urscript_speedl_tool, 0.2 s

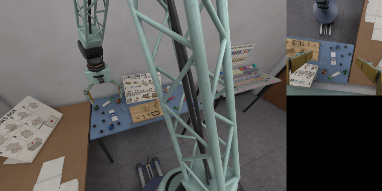R -249 494 515, 0 100 0, -95 0 -31, 176. Base. Camera 826, 0 66 75, 100 0 0

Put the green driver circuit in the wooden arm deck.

speedl(in_tool([-0.005, -0.127, 0.044, 0.01, 0.00, 0.21]), a=5)
rq_move(57)
set_base([0.002, 0.000, 0.00])
